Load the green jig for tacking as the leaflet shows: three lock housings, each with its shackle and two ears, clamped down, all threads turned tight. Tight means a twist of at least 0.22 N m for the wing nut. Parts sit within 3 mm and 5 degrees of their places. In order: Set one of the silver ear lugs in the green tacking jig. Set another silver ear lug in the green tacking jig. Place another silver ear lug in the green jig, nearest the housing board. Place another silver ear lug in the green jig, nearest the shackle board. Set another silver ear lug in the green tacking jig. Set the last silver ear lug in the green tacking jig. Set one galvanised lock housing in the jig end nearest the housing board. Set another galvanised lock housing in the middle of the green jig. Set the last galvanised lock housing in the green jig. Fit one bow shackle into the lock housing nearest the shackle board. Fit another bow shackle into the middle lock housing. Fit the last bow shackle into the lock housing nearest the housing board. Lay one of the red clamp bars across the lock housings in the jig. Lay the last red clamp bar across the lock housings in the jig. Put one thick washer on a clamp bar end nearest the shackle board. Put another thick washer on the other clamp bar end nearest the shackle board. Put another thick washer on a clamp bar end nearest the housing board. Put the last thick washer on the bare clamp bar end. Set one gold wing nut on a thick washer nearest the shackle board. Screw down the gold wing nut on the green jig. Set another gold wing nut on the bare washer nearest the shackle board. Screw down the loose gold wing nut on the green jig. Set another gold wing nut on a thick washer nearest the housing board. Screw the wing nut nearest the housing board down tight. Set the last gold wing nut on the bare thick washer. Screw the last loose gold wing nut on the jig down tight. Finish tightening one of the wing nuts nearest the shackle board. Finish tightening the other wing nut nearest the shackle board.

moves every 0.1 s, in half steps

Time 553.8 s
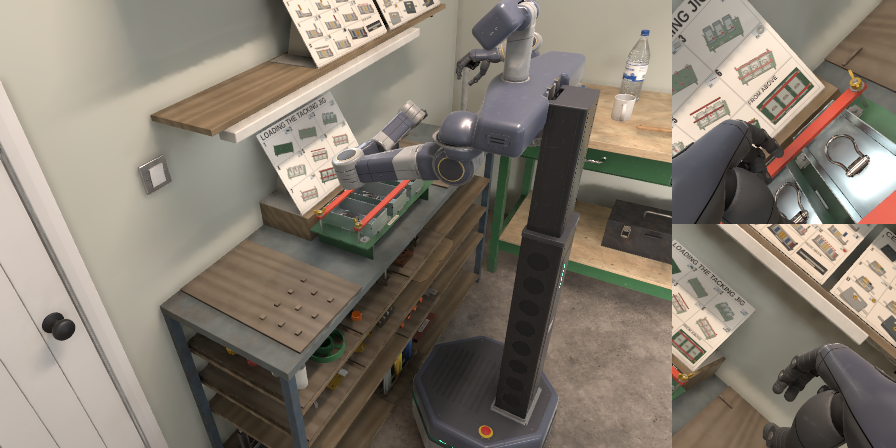C535 R606662693454587517418452530030t515524625i524569625m506569625r490540566l479540559e665700654 L529711636500600500571500430052t515499625i515408626m506456574r490460566l479461559e500671559

L475502395e468512413
L475504395e475516405
L475504395e481512401
L475504395499498498500e486508394
L475504395e495504389
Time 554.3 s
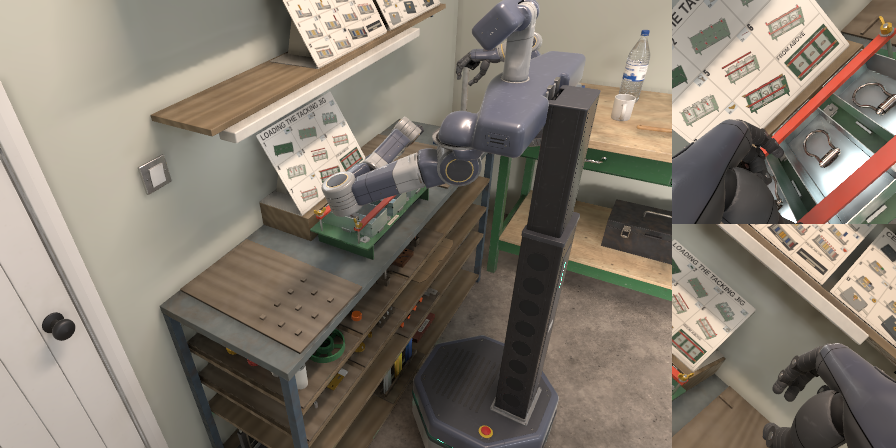C535 R606662693454587517418452530030t515524625i524569625m506569625r490540566l479540559e665700654 L522712609501600500572500431052t515499625i515408626m506456574r490460566l479461559e493674532

L474504398498498501500
L474504398
L476504397e530498363
L475504395e548490356
L476506397499498498500e567486352
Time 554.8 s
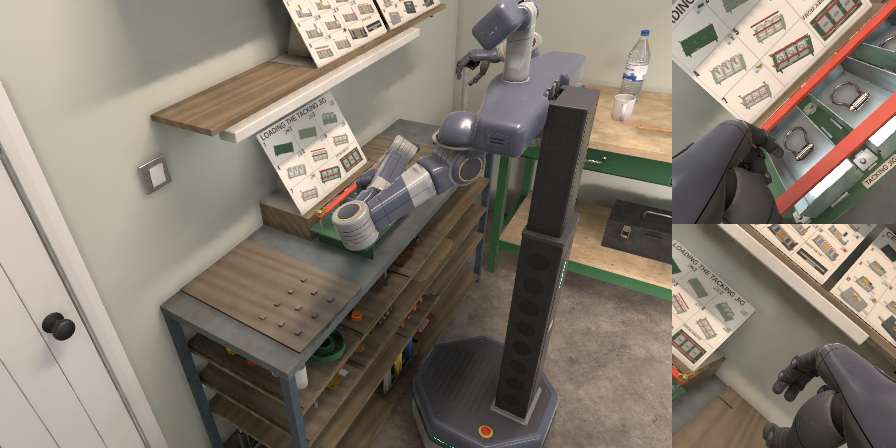C535 R606662693454587517418452530030t515524625i524569625m506569625r490540566l479540559e665700654 L515713581500600500572500431052t515499625i515408626m506456574r490460566l479461559e500674496

L476506404e584482362
L479504415e591476379
L484504433
L489502454
L494500477
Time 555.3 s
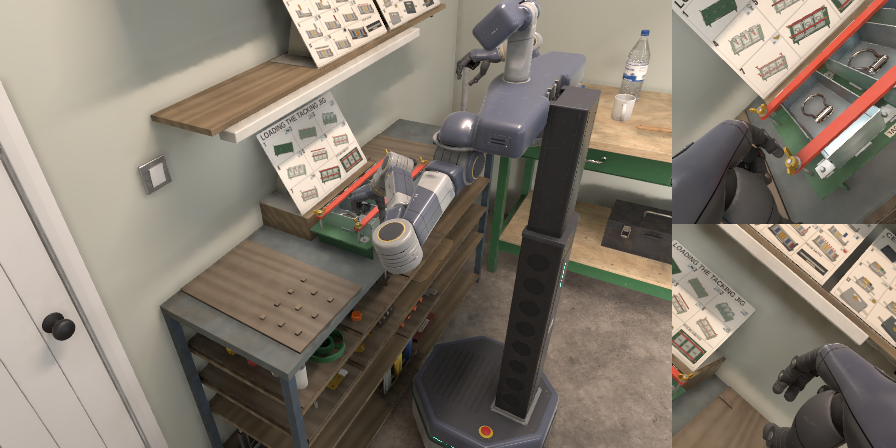C535 R606661692454587517418452530030t515524625i524569625m506569625r490540566l479540559e665700654 L511714564500600499573499431052t515499625i515408626m506456574r490460566l479461559e521669467

L499500491
hold
hold
L489506498
L479514498501500502500
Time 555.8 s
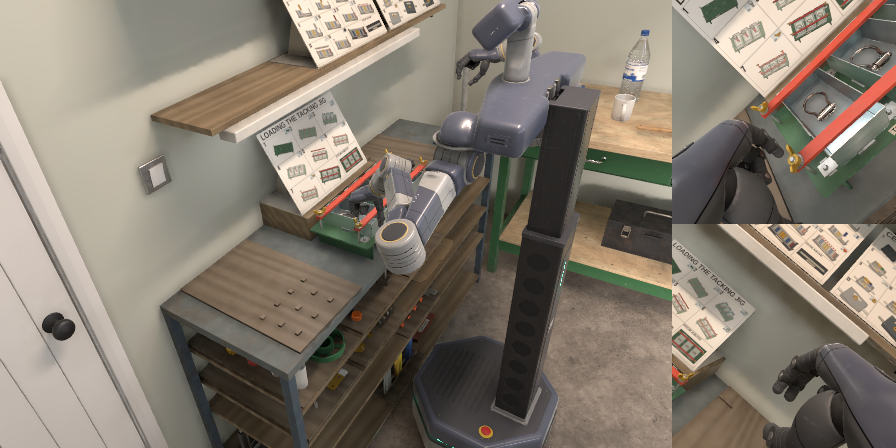C535 R606662693455587517418452530030t515524625i524569625m506569625r490540566l479540559e665700654 L509716563501600499573499432052t515499625i515408626m506456574r490460566l479461559e523669466

L476522497
L480526497501500502500
L489528498
L499528498
L502518503
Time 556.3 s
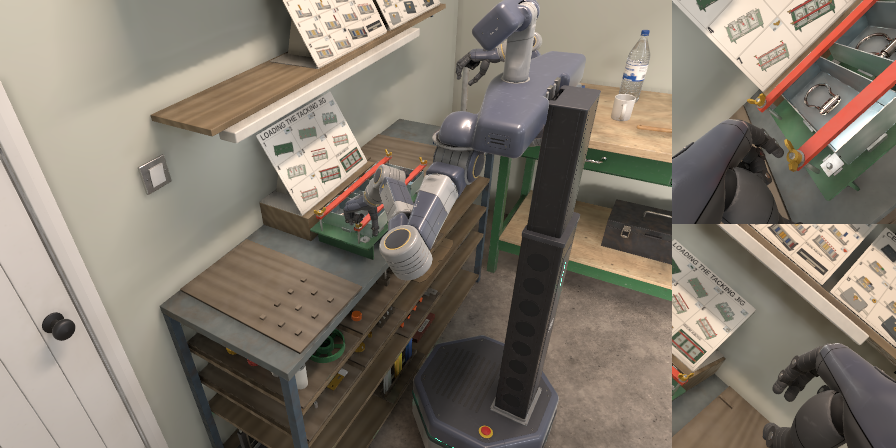C535 R606662693455587517418452530030t515524625i524569625m506569625r490540566l479540559e665700654 L505723563500600500573500432052t515499625i515408626m506456574r490460566l479461559e525673466

L500506507500502500500
L499500508500514500500
L496498505500530500500e495456489
L496498501500536500500
L497498500500538500500
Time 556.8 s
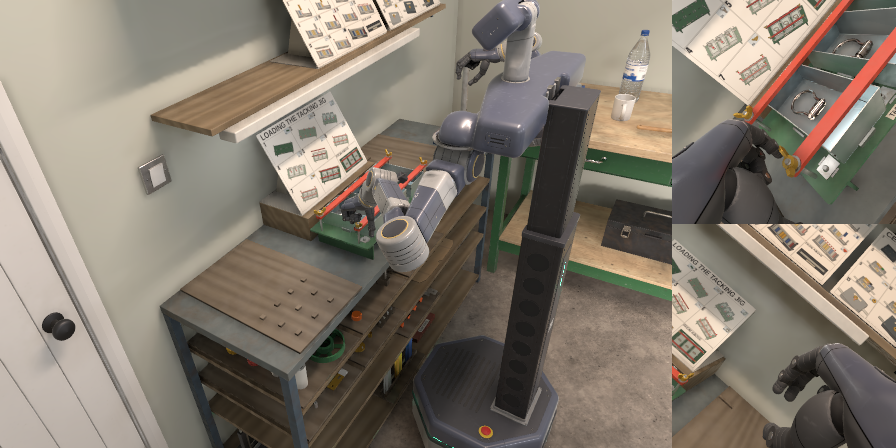C535 R606662693455587517418452530030t515524625i524569625m506569625r490540566l479540559e665700654 L504723565500600499557499418052t515499625i514408626m506456574r490460566l479461559e524666465

L500498500502540499500
L504498502502540499500
L507498503502540499500i503500500
L510498503500542500500
L512498504500542500500i505500500
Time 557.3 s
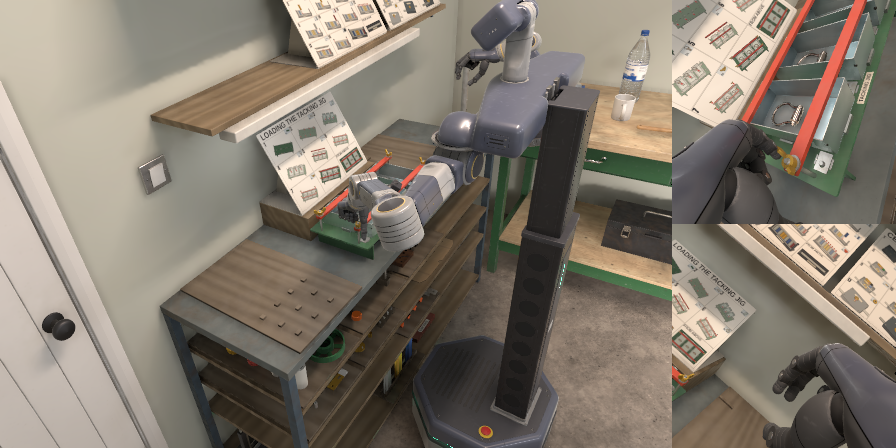C535 R605661692455588517418452530030t515524625i524569625m506569625r490540566l479540559e665700654 L502723564499600499528499404052t515499625i512408625m506456574r490460566l479461559e522652465

L514498502502542499500i506500500
L514498500502542499500
L516498498502542499500i507500501
L517496500500530497500
Li508502502
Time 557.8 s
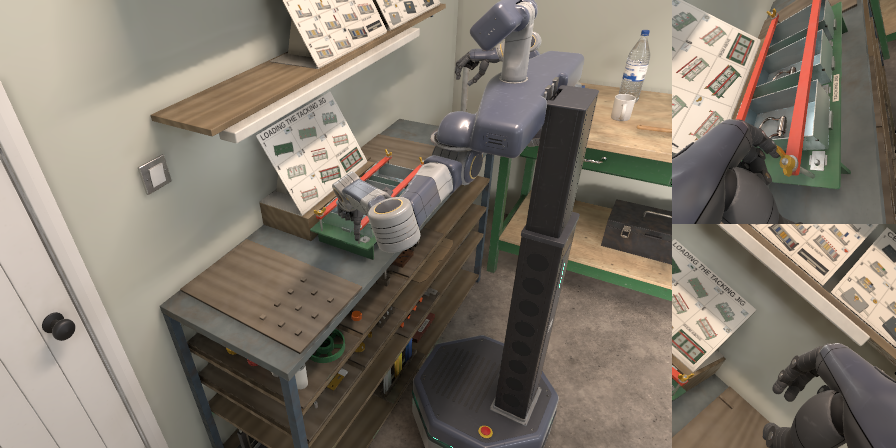C535 R605661692455588517418452530030t515524625i524569625m506569625r490540566l479540559e665700654 L501723564499600500497500400053t515499625i512407625m506456574r490460566l479461559e520653465

Li509503502
hold
Li509503501
Li509504501
Li509504501
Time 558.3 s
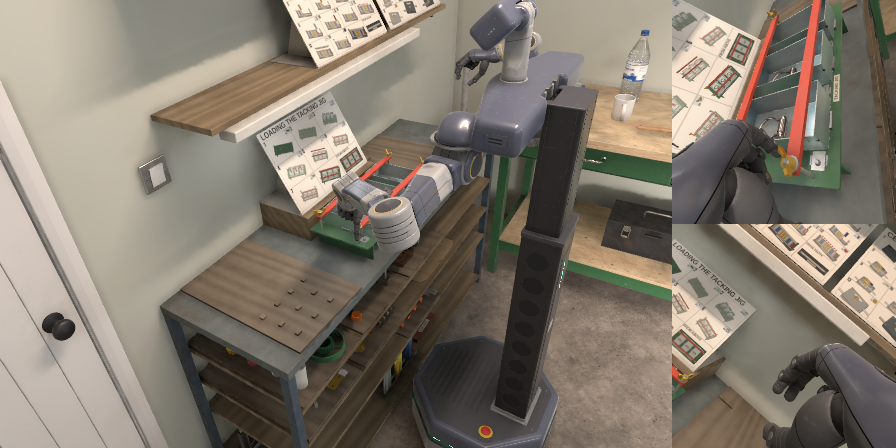C535 R605661692455588517418452530030t515524625i524569625m506569625r490540566l479540559e665700654 L501723564499600500498500400052t515499625i514407625m506456574r490460566l479461559e520653466

L524498500i509504501
Li509504501
Li509505501
hold
hold
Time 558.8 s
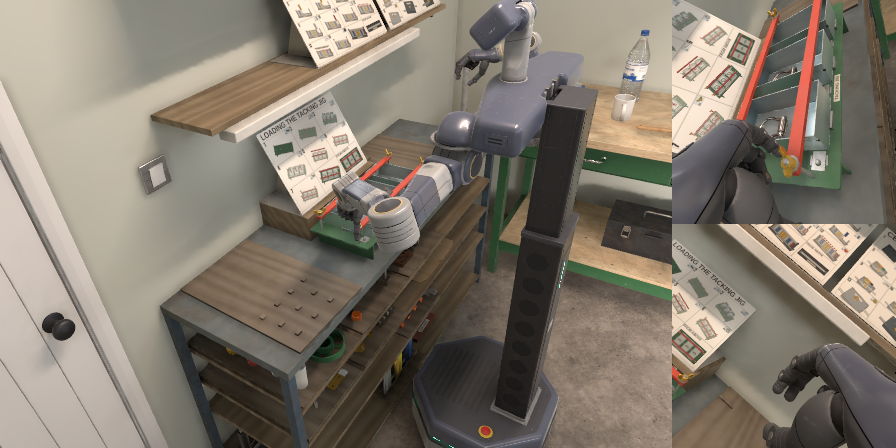C535 R605662692455588517418452530030t515524625i524569625m506569625r490540566l479540559e665700654 L500723564499600500498500400052t515499625i515407625m506456574r490460566l479461559e520653466

Li508505501
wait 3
L520498501499508498500i507506501
L513498501
L507498500
L503498498e493502505
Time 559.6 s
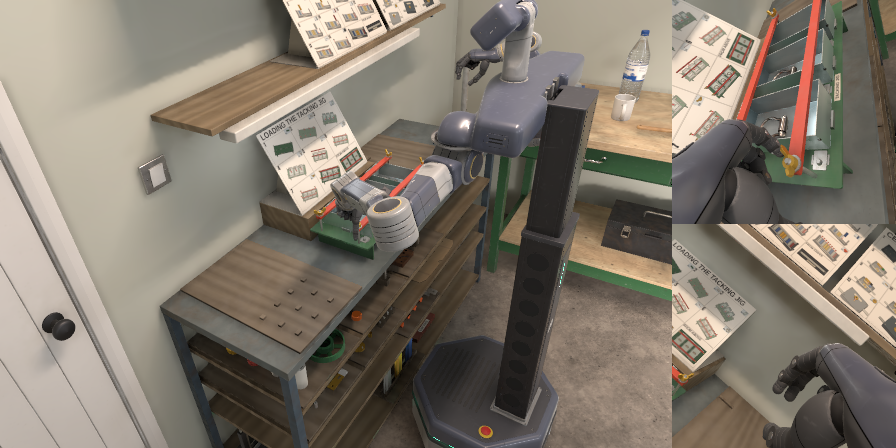C535 R606662692455588517418452530030t515524625i524569625m506569625r490540566l479540559e665700654 L500723564499600500497500400052t515499625i518409625m506456574r490460566l479461559e520654466

L499498496
L498496494i504504501
L501482494
L504468495i501503501
L503462500500498500500i500501500
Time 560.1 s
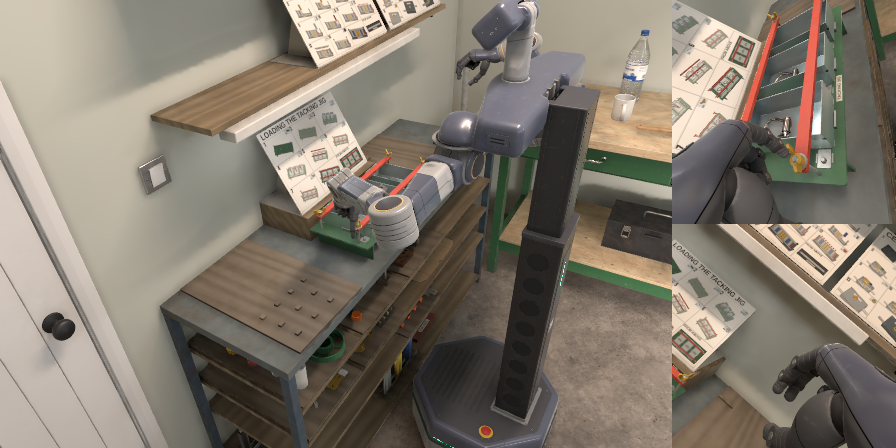C535 R606662692455587517418452530030t515524625i524569625m506569625r490540566l479540559e665700654 L498719564499600500495500400050t515499625i522413627m506456574r490460566l479461559e520652466

L500464507500492500500i497498500
L495472513500482500500i495496499e491466509
L489482520500472500500i495496499
L486490522500462500500i496498499
L486494525500454500500
